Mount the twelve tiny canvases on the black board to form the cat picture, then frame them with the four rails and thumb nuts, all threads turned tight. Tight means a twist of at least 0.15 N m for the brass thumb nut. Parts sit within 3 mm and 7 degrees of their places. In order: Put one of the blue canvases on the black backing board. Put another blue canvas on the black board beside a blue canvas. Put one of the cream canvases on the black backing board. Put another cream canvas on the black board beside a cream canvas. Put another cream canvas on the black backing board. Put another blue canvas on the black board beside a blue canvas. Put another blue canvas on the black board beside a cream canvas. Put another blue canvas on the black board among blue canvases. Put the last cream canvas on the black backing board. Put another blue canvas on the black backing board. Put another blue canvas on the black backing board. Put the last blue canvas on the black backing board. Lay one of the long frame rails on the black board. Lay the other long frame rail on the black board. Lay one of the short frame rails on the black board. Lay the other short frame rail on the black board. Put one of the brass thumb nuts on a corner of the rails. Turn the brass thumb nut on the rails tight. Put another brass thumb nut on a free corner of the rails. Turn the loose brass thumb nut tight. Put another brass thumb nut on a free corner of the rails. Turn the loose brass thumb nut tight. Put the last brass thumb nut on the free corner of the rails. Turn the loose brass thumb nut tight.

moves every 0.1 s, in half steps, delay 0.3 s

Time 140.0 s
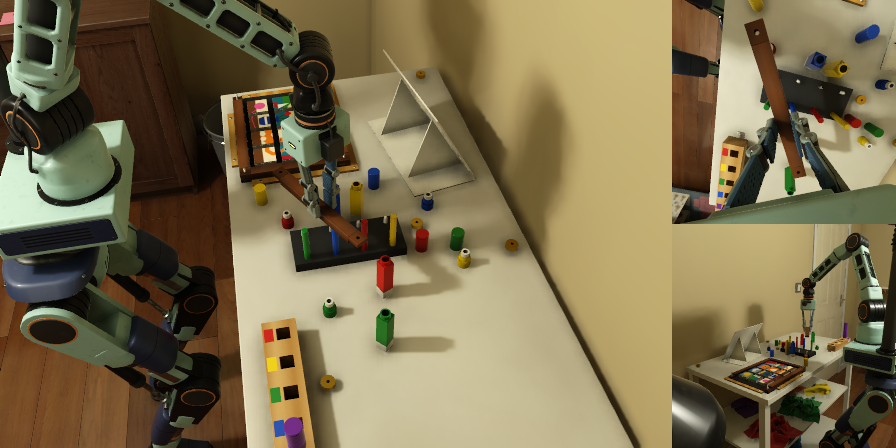C547 R484691444500600499575500566023e412572436

R477508624501474501500
R475512625500474500500
R477514624500474500500
R477516624503472500500
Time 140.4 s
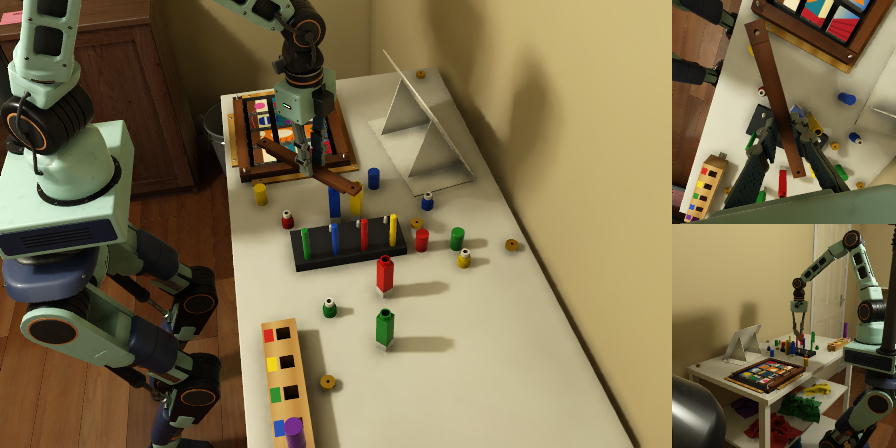C547 R478692472500600500560500580023e412570444

R477520624503474500500
R477520621501474499500
R477520624500474500500
R477520624503474500500
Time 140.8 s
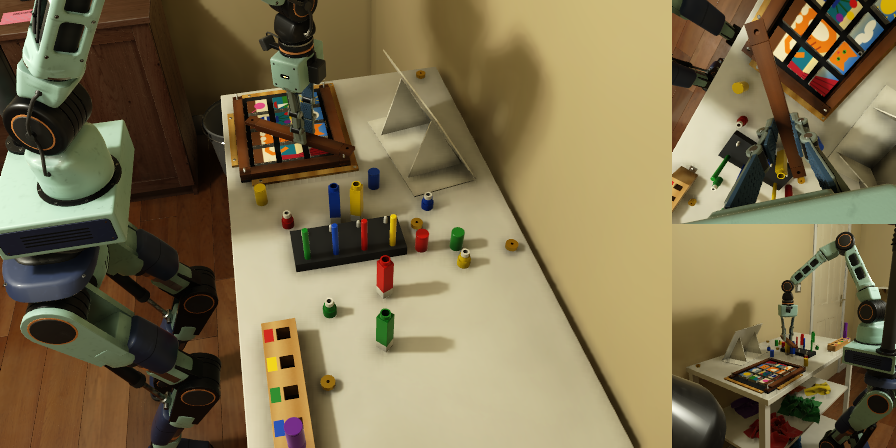C547 R473695499500600499542501591023e418573453

R477522624503474500500
R477520621501474499500
R477520624501474499500
R477520624501474499500
